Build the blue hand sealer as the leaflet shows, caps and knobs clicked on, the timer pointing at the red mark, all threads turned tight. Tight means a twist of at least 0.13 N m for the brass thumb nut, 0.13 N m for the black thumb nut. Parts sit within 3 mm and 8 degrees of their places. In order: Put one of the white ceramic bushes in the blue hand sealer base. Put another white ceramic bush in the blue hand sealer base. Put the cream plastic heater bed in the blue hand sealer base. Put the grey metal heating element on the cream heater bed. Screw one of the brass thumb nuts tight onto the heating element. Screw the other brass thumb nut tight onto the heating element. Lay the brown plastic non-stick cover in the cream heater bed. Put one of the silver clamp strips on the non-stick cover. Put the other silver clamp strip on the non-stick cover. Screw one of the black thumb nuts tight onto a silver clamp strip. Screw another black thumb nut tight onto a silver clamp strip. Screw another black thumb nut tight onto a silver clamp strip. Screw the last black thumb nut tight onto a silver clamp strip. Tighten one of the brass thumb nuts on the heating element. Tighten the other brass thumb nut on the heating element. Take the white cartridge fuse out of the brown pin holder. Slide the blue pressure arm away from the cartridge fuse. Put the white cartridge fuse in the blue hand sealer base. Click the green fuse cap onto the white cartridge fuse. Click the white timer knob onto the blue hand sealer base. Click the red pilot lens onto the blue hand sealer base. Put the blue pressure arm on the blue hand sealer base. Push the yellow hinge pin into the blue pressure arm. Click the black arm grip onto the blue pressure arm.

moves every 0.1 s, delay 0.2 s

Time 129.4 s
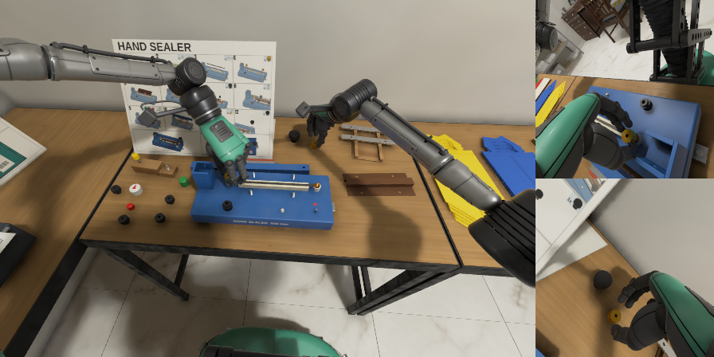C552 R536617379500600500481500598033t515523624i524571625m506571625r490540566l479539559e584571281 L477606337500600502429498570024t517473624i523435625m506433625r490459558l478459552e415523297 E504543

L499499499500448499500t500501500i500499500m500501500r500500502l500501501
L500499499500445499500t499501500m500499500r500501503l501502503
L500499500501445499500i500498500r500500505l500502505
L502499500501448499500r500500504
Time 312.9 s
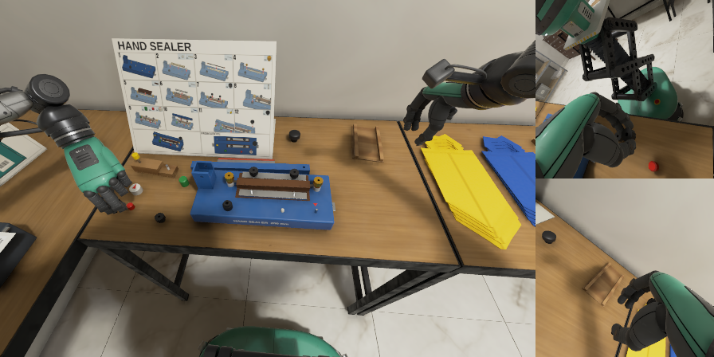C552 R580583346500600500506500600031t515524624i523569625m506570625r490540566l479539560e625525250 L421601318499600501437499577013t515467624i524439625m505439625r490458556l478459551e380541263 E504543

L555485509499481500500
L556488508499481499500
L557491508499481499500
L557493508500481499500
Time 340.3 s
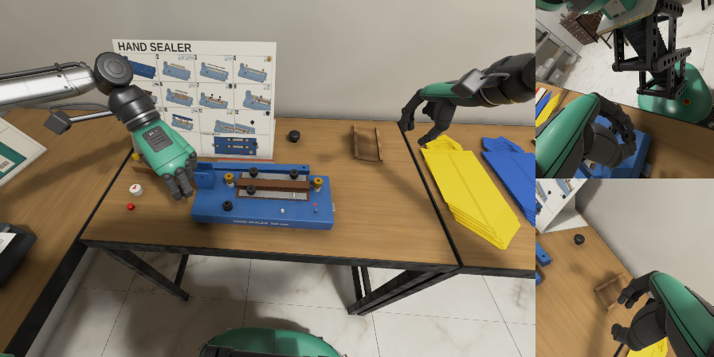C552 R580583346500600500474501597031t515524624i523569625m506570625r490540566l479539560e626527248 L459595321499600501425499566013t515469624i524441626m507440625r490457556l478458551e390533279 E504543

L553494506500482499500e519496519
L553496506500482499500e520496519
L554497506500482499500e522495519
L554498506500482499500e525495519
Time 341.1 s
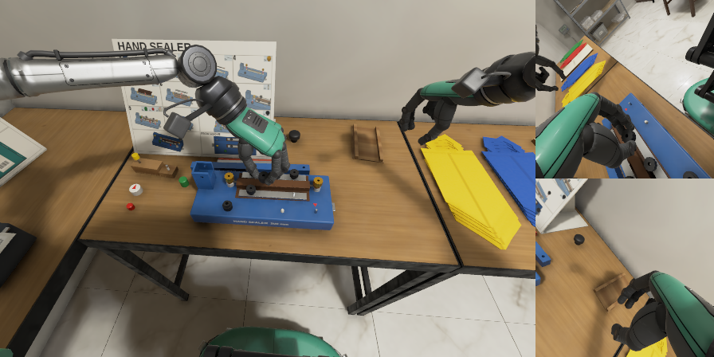C552 R580583346500600500474500597031t515524624i523569625m506570625r490540566l479539560e626527248 L503591325501600499402501522013t515469624i524441626m507440625r490457556l478458551e410528295 E504543

L517532502501494499500e515510508
L505529501
L500519501
L499508500
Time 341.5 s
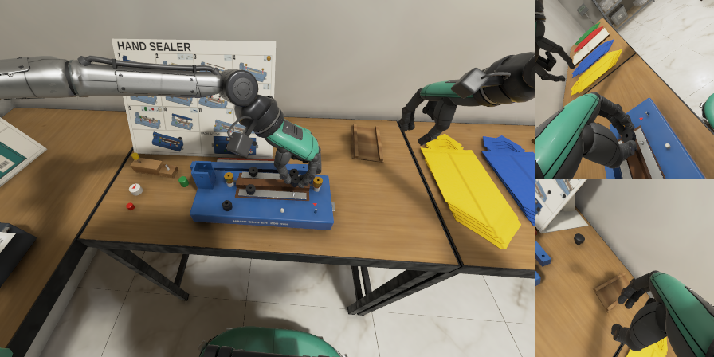C552 R580583346500600500474501597031t515524624i523569625m506570625r490540566l479539560e626527248 L515602327502600500400502508013t515469624i524441626m507440625r490457556l478458551e417530299 E504543

L500503500
hold
hold
L499500501499500501500
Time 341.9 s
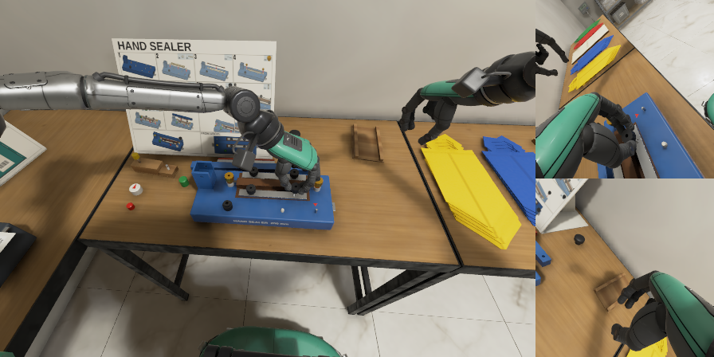C552 R580583346500600500474500597031t515524624i523569625m506570625r490540566l479539560e626527248 L516604327502600500400502508013t515469624i524441626m507440625r490457556l478458551e417532299 E504543

L498500501
L499502501
L499504500
L500505500t503480493m499509496
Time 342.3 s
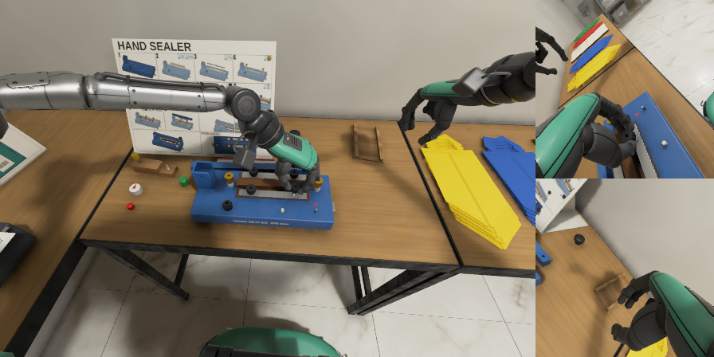C552 R580583346500600500474500597031t515524624i523569625m506570625r490540566l479539560e626527248 L515604327501600499400501507013t515469624i524441626m507440625r490457556l478458551e418532299 E504543

L500504500
L500504500
L500504500
hold
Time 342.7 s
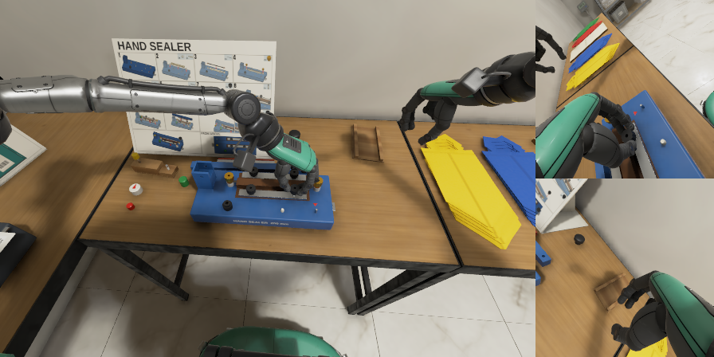C552 R580583346500600500474500597031t515524624i523569625m506570625r490540566l479539560e626527248 L515606327501600499400501508013t515469624i524441626m506440625r490457556l478458551e418533300 E504543

hold
L500500500500519500500
L500501500501539500500t502482494i498510496m499507497e521520507
L500501500501548499500t501484495m500506498
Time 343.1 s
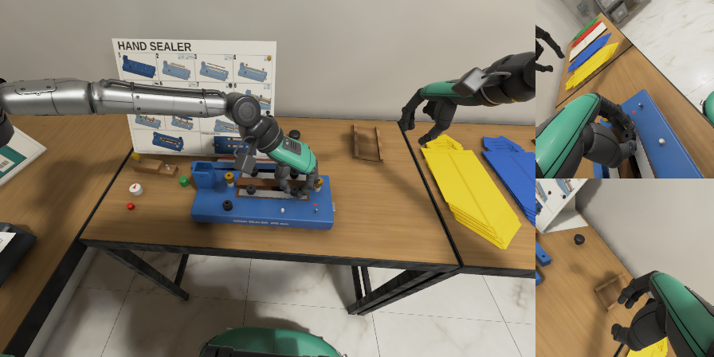C552 R580583346500600500474500597031t515524624i523569625m506570625r490540566l479539560e626527248 L515607327501600499400501510013t516469624i524441626m506440625r490457556l478458551e419535300 E504543

L500501500501549499500i498510497
L500501500500549500500t500485496i498509497m500505498e545509509
L500500500500549500500t500489497i499507498m500504498
L501500500501549500500t500496499i500503499m500502499e551501504
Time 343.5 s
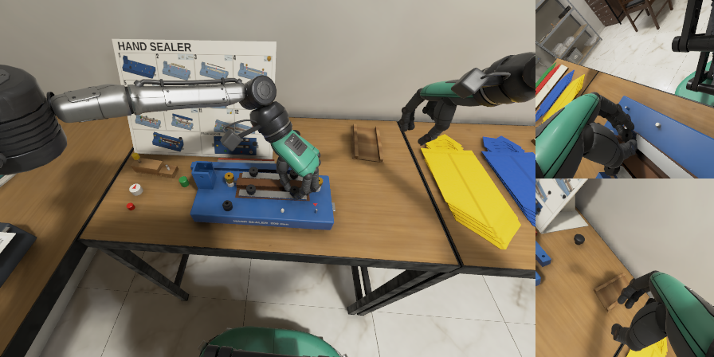C552 R580583346500600500474500597031t515524624i523569625m506570625r490540566l479539560e626527248 L515607327501600500428501569013t517469624i524441626m506440625r490457556l478458551e434542304 E504543

L501500500501546500500t500501500i500499500m500499500
L501500500500530500500t500501500m500499500
L500500500500512501500t499502500i499499500m500498500
hold
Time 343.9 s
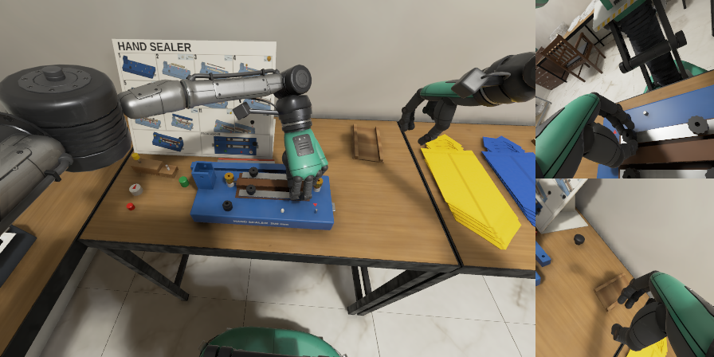C552 R580583346500600500474500597031t515524624i523569625m506570625r490540566l479539560e626527248 L515607327501600500485500599016t518470624i525439626m506439625r490457556l478458551e451543305 E504543

L500500500i500499499
L500500498
L500500492501500500500t500499500i500500499
L502500487502500500500
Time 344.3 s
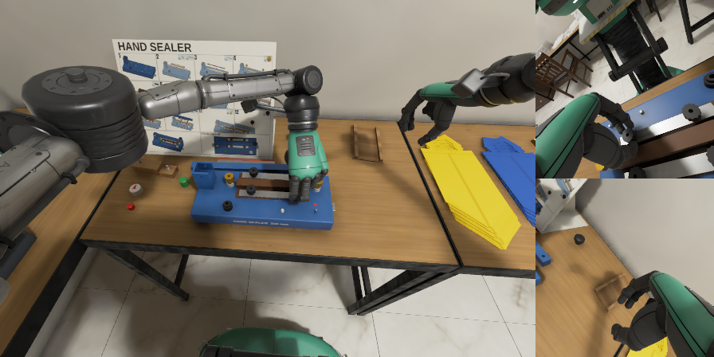C552 R580583346500600500474501597031t515524624i523569625m506570625r490540566l479539560e626527248 L515607327500600500489500599019t517472624i524437626m506437625r490457556l478458551e452543305 E504543

L509499493t500496499e505496501
L517500503t500492499
L515500512t499489498
L505499517t499492498i500500501
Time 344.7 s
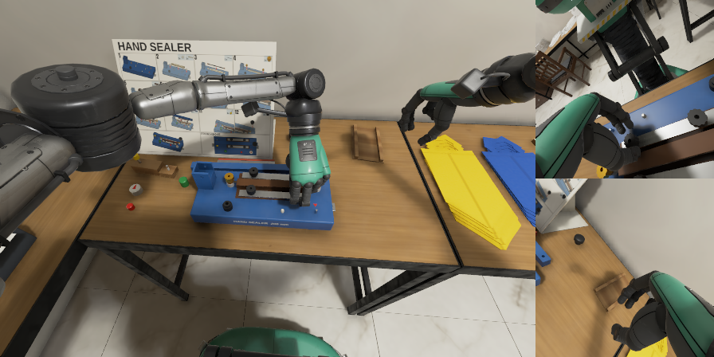C552 R580583346500600500474501597031t515524624i523569625m506570625r490540566l479539560e626527248 L519607326500600502489498599022t517475625i524438625m506437625r490457556l478458551e454541305 E504543

L489499516t499499500i500498501m500499500r500502503l500502504
L479500510t499502501r500503504l500501503
L471501502i500503499m500499500l500500503
L472501495i499511497r500500502l501500502e468495503
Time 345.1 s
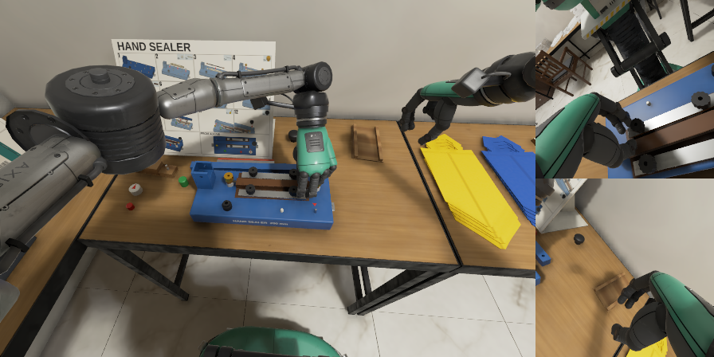C552 R580583346500600500474500597031t515524624i523569625m506570625r490540566l479539560e625527248 L518607330501600501489499599021t516469624i524429627m506437625r490458558l478460553e455542305 E504543

L479501488i498511497e473494502
L492501484i499503499m501508498r500500501
L509500484i500499501m500505499r500500501l500501501
L521500489m500501500r500500502l500501502
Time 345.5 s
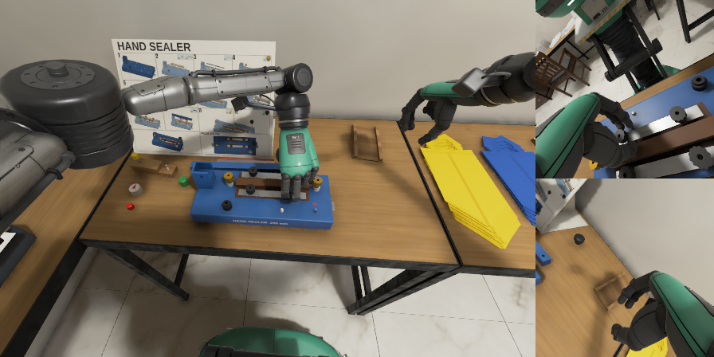C552 R580583346500600500474501597031t515524624i523569625m506570625r490540566l479539560e626527248 L510607326500600502489498599019t516471625i523437625m506435625r490459561l479460555e445541305 E504543

L526499499t499500500m500499500r500500503l500501503
L525499508l500500502
L518499514t489494499r500500502
L505500517t493493498
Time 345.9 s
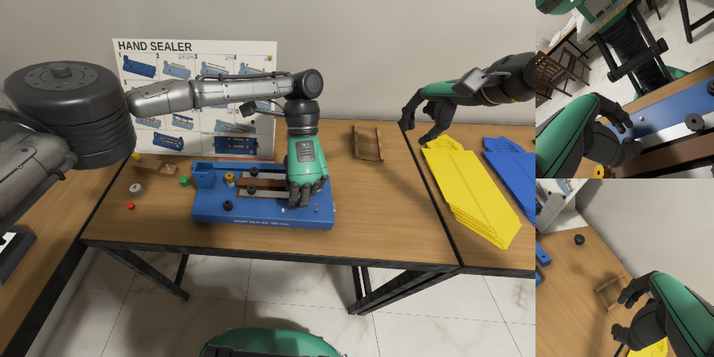C552 R580583346501600500474500597031t515524624i523569625m506570625r490540566l479539560e626527248 L517607325500600502489498599026t523477626i524436626m506436625r490459563l478461558e453542305 E504543

L489500515t499498499r500500501l501500501e502497500
L479500510t501500500r500500501
L472500502
L471501494i500511497
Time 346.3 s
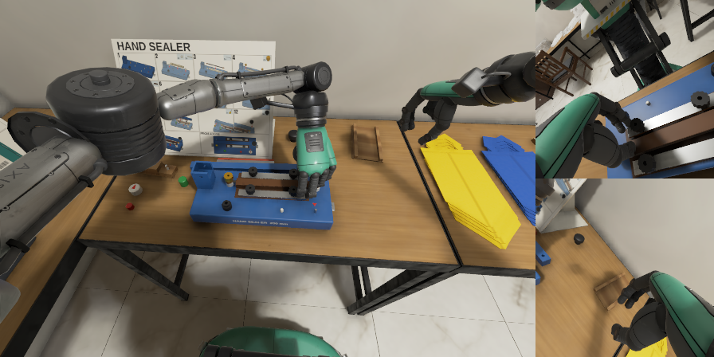C552 R580583346500600500474500597031t515524624i523569625m506570625r490540566l479539560e625527248 L518607330500600501489499599022t514470624i523429627m506436625r490459565l479461559e455542304 E504543

L479501488i499513497
L493501484i500504499m501508498
L510500484i500499501
L521499489m500501500e514499500
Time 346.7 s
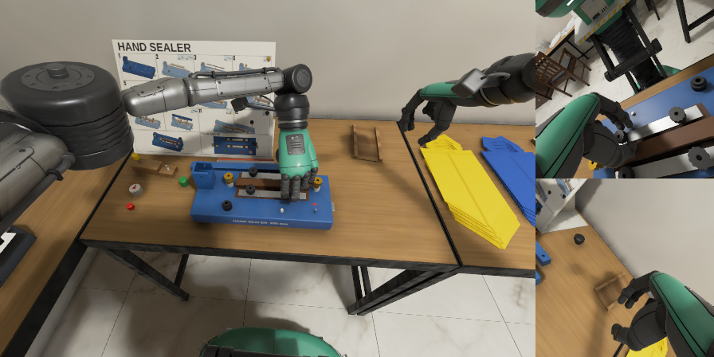C552 R580583346500600500474501597031t515524624i523569625m506570625r490540566l479539560e626527248 L510607327500600502489498599019t515470624i523438624m506434626r490459565l479461559e445541305 E504543

L526499499e526499499
L525499508m500499500
L518500513t490494499
L505500516t494493498
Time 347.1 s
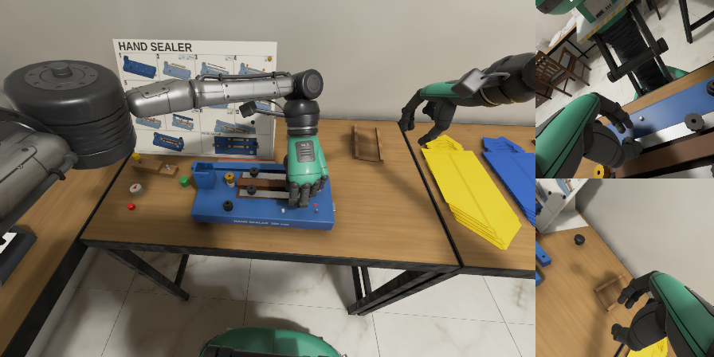C552 R580583346501600500474500597031t515524624i523569625m506570625r490540566l479539560e626527248 L517607325500600502489498599026t522477626i523436626m506436625r490459565l479461559e454542305 E504543

L489499515t499498499r500500501
L478499511t501500500
L472500502
L472501495i501511498
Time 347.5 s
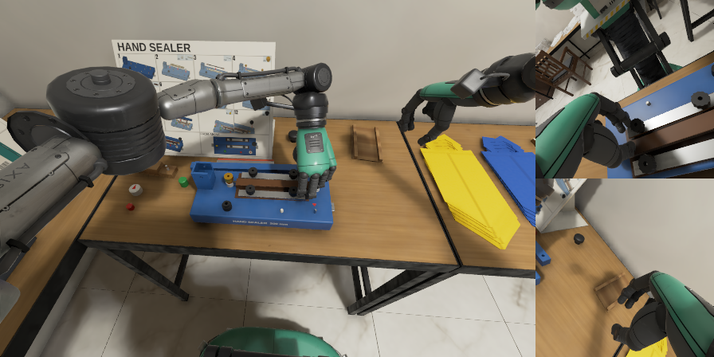C552 R580584346500600500474500597031t515524624i523569625m506570625r490540566l479539560e625527248 L518607330501600501489499599022t514469624i523429627m506435625r490460566l479461559e455543304 E504543

L479501488i500512497e472494502
L492501484i500504499m501508498
L509500484i500499500m500505499
L521500489m500501500
